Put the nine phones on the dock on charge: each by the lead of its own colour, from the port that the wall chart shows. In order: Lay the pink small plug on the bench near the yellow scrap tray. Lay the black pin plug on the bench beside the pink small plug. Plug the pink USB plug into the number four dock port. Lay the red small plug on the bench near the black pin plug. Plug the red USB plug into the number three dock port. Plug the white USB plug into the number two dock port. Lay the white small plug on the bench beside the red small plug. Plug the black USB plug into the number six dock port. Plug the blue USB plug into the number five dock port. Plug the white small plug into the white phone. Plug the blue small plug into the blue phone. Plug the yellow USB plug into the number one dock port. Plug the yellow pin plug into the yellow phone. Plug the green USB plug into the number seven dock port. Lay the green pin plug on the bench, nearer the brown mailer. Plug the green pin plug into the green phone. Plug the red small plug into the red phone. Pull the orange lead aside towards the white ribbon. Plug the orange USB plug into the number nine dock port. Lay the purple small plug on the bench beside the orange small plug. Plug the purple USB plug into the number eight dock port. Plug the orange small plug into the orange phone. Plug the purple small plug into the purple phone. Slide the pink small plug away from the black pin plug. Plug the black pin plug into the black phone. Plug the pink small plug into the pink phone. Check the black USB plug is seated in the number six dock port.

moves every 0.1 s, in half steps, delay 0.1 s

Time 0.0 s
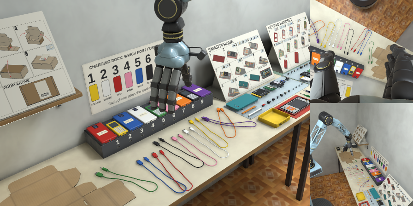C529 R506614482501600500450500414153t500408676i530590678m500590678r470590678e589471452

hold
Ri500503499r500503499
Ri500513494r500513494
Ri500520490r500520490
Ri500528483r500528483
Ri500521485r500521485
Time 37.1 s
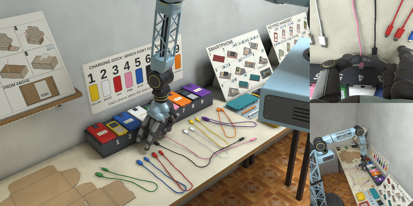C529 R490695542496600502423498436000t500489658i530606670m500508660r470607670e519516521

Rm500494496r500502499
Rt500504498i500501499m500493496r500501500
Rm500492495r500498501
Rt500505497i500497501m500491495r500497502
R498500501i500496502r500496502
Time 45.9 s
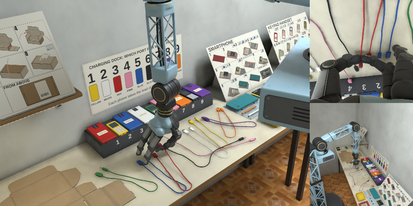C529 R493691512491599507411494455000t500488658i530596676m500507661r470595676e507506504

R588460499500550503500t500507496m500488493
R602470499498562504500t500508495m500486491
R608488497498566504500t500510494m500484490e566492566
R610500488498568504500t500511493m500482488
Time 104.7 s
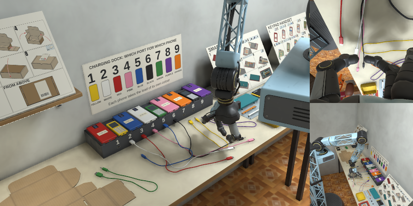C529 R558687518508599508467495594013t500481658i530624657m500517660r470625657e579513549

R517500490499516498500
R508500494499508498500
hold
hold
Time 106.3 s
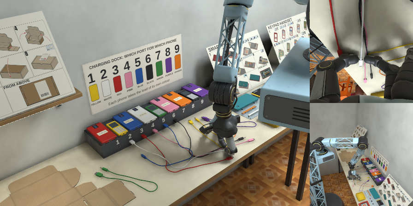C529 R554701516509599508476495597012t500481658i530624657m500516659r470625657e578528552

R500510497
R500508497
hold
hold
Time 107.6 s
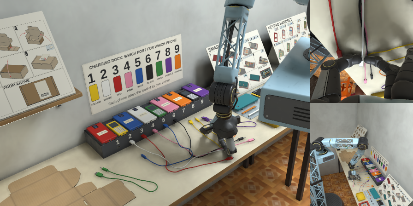C529 R554701516508599508476494597004t500490658i530624657m500517658r470625657e578529552

hold
Rt500504500
Rt500499499m500500501r500499500
Rt500503497i500496503m500493498r500497503
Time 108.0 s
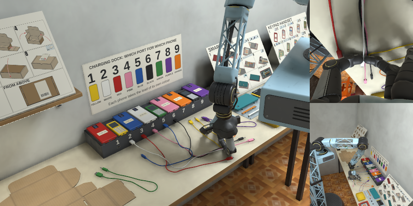C529 R554701516508599508476494597000t500494658i530624657m500517658r470625657e578529552

Rt500507494i500493506m500486494r500494505
Rt500510493i500492506m500482492r500493506
Ri500492506r500490508
R500498497i500492506m500483492r500493506
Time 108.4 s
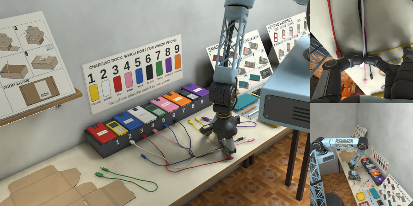C529 R554701516508599508476494597000t500494656i530616664m500515657r470614666e578529552

R500486497t500510493i500492505r500495503
R500472497t500511493i500492505m500483491r500497502
R500460497i500492505m500482491r500496503
R500462500i500492505m500482490r500494504
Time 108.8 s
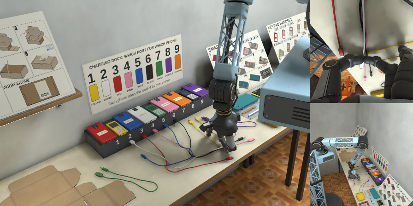C529 R554696516508599508475494597000t500494657i530606670m500514658r470609670e578523551

R500474500t500512492i500492505r500497502
R500486500i500492504m500482489r500501499
Rr500501499e506496501
R500500500
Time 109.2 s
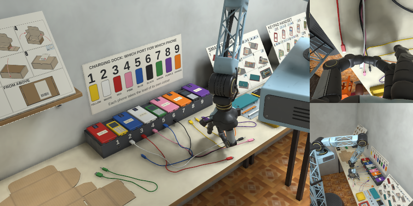C529 R554692516509599508475495597000t500494657i530598675m500514659r470606671e577519550

Ri500497501m500481489r500497502
hold
hold
R491486511501486502500
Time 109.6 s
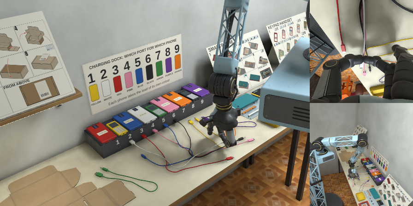C529 R554692516509599508475495597000t500494657i530594676m500514659r470604673e578519551

R479472522502470503500t500513492r500501499
R468460530502454503500
R462452537505444504500e466432473
R459448542503440505500t500513491m500480488r500498501e474428470
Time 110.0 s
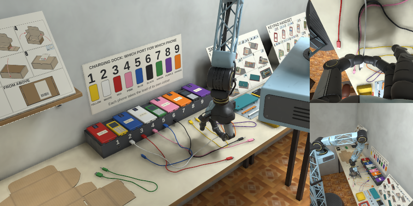C529 R548684522503599512446491584000t500495658i530594676m500514659r470604672e571507546

R460448543502440506500e477430467
R451454542503440508500r500496502
R445462537503440508500
R436474531500440507500
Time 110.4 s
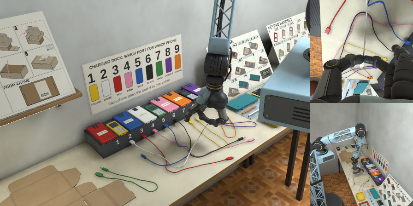C529 R539675530493599513418487556000t500495658i530594676m500514659r470601674e567496541

R428484527499442506500r500497501
R421490524500442507500
R420492522500440507500
R423494523497440507500r500497501
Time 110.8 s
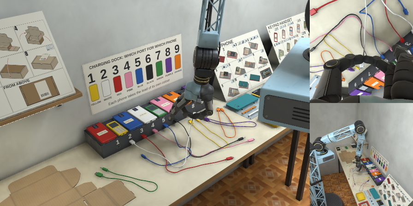C529 R523672536483598507403483514000t500495658i530594676m500514659r470598675e559491535

R423496520496440508500
R429502511496442508500
R436506504495442506500
R439512497493442507500
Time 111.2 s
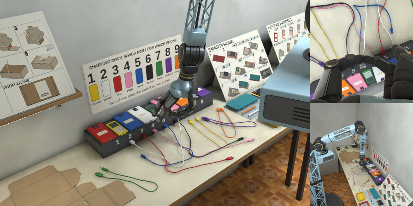C529 R507672539478597495407478470000t500495658i530594676m500514659r470595676e554493534

R440518496493442507500e492542516
R437534498493452505500
R432548501495464503500
R445546509497482502500
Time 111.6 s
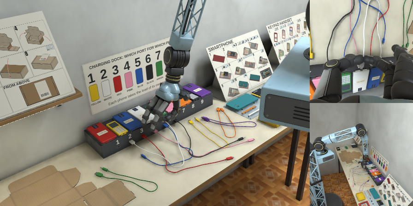C529 R493677538479596481427472437000t500495658i530594676m500514660r470595676e549502536

R465530520
R481514518
R491508509
R496504505501500502500
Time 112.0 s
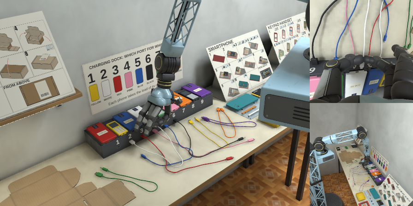C529 R486683542479596479431471434000t500495658i530594676m500514660r470595676e544512537

R498502501
hold
hold
hold
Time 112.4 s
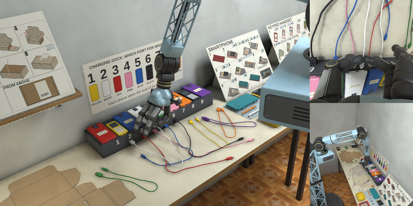C529 R486684542479596480431470434000t500495658i530594676m500514660r470595676e545513538

hold
R505498507
R506498513
R508498514502502499500
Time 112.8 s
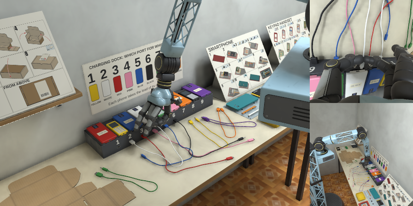C529 R486683543479596480431471434000t500495658i530594676m500514660r470595676e545513538

R505498511
R499498506
R496500505
R496502508
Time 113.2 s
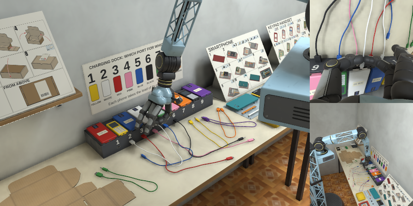C529 R487683545479596480430471435000t500495658i530594676m500514660r470595676e545512538

R496506508
R495508506
R495506506
R493502507
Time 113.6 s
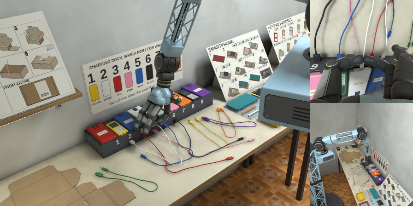C529 R486685546479596480430471435000t500495658i530594676m500514660r470595676e545514538

R493498510
R493496510
R493496510
hold
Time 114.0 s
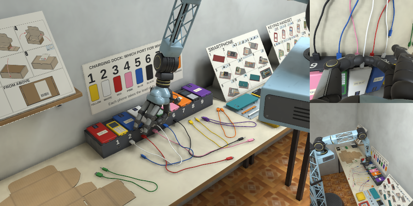C529 R485685547479596480430471434000t500495658i530594676m500514660r470595676e544515538

hold
hold
R493496510500504500500
R488494514500508500500
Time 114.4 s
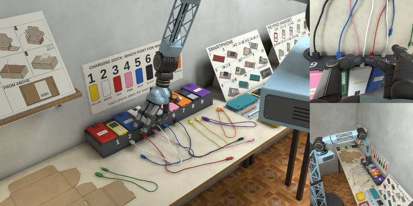C529 R485685548479596480430471435000t500495658i530594676m500514660r470595676e544515538

R489494513
hold
hold
R498498504
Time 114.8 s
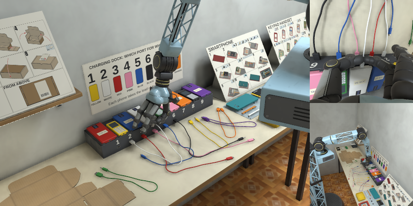C529 R484684548479596480428471437000t500495658i530594676m500514660r470595676e544515538

R503498498
R504498495
hold
hold
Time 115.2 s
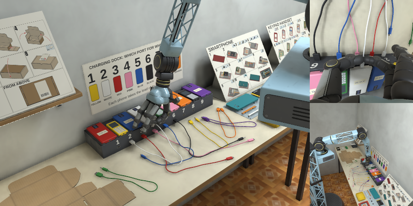C529 R485684547479596481428471437000t500495658i530594676m500514660r470595676e544514538

R502498499t500511492i500503499m500481489r500502499
R503498500t500501496i500514493m500489494r500514493
R504498499t500490499i500523486m500499499r500517491
R507496495t500488500i500522486m500503501r500521487
R507492490t500487501i500516489m500505501r500516489
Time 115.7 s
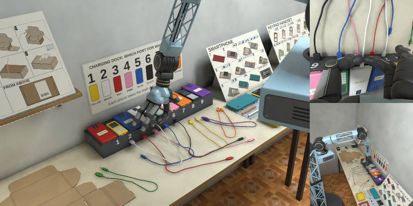C529 R485684547479596481428471437000t500492657i530607670m500512659r470606671e545514538

R507484485t500492501i500510492r500512491
R500464466503498498500t500497500m500502500
R490448448509496496500r500504496
R477460430513494494500
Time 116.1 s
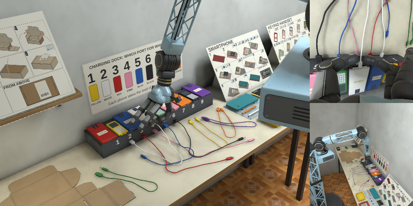C529 R486680543479596482428472436013t500481658i530623658m500517660r470622659e544509536

R469482422516492491500m500499500e419456428
R467494423517494493500e410468419
R466496428515494494500e410474414
R471498432515494494500e414482414
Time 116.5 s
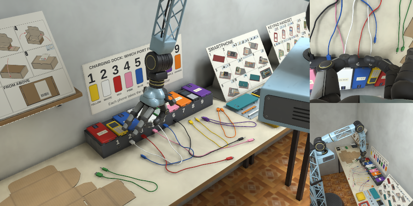C529 R480675528484598492430483431012t500481658i530625657m500517660r470625657e529498522

R472502436514496495500e418486409
R474506440511496495500
R478520449509496496500
R484530460
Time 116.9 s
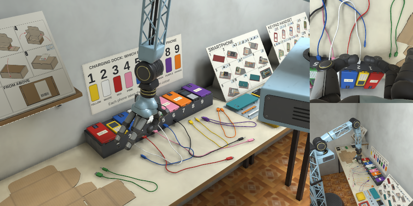C529 R474675515488599500432492427012t500481658i530625657m500516660r470625657e511495503

R491524477
R496512491
hold
hold
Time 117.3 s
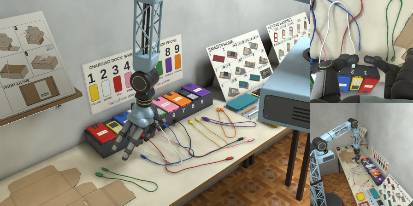C529 R472680509489599503433494426012t500481658i530625657m500516660r470625657e504499496

hold
R500504503502502499500
R493532510505506497500t500504500m500496500
R484562516507508493500t500505500m500495500
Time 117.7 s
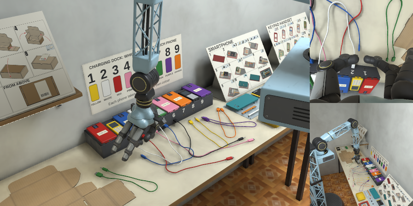C529 R472681509489599504432495427012t500481658i530625657m500516660r470625657e501502494

R488574514505506494500m500495500
R495566506503502498500t500504500m500495500
R501544502t500504500m500495500
R500522500t500504500m500496500
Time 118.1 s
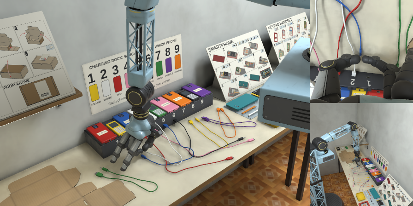C529 R470696512493600507429500429000t500487658i530625657m500510660r470625657e495515491

R499512498t500504500
R500508500t500501499i500497502m500496498r500497503
R500506500t500503498i500494505m500493496r500494505
R500504500t500508495i500493506m500485491r500493506
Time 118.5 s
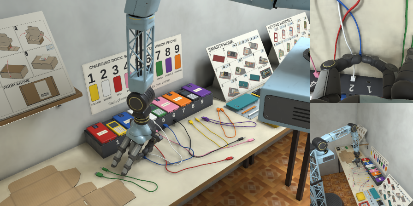C529 R470698512493600507429500429000t500489658i530624658m500509661r470624657e495517491

R504502502t500512492i500492506m500479486r500492506
R506502505t500512492i500492506m500479486r500492506
R507500507i500492506r500492506
R506500505i500492505r500492505
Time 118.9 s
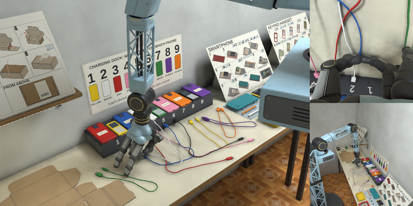C529 R470699512493600507429500429000t500490657i530615665m500507659r470615664e495517492

R505502507i500492505r500492505
R506504505i500492505r500492505
R507504507i500492505r500492505
R507506507i500492505r500492505
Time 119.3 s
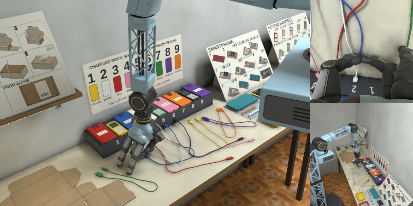C529 R471699513493599507429500429000t500490656i530608669m500507659r470606671e496517494

Ri500492505r500494503
Ri500492505
hold
Ri500494503r500497501
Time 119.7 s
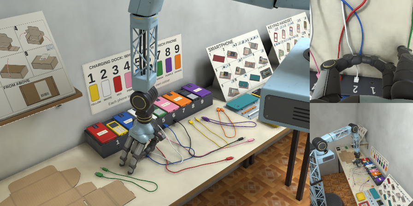C529 R472699514492600506429499429000t500490656i530607671m500507659r470598675e497517496

hold
hold
R504482502t500509494i500497502m500482488r500502499
R503456500t500501498i500505497m500494494r500509496
